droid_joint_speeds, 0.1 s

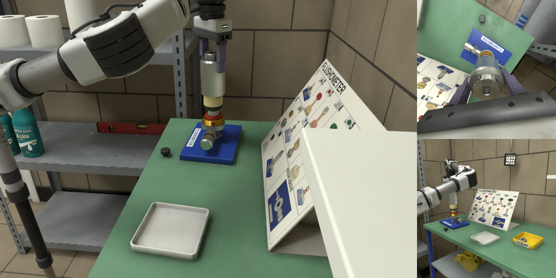R joints 11 108 -77 82 -74 105 -144, 703 297 244, 1 1 -100, -62 78 0, 67. Torso joints 565. Base. Camera 786 -557 477, -10 88 -47, 99 11 -1

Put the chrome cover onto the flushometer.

[0.08, -0.14, -0.08, 0.21, -0.09, -0.14, 0.08, 0.49, 0.000, 0.000, 0.000, 0.00]
